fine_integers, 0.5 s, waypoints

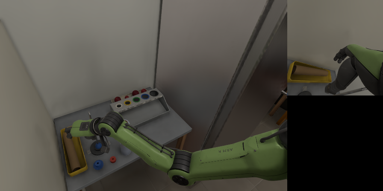R 721 -146 234, 37 -25 -90, 89 39 25, 77, tips 15 1 124, 24 93 125, 6 93 125, -10 40 66. Base. Camera 332 137 813, 28 -71 -64, -92 -38 2
72078,-14640,23374,15229,22118,81,7730,1486,75,12428,2355,9284,12523,624,9326,12522,-978,4001,6578,0,0,0

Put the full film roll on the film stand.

66026,-17731,26765,22067,20097,2656,7725,1492,86,12431,2350,9291,12519,609,9352,12491,-983,4034,6572,14,0,2
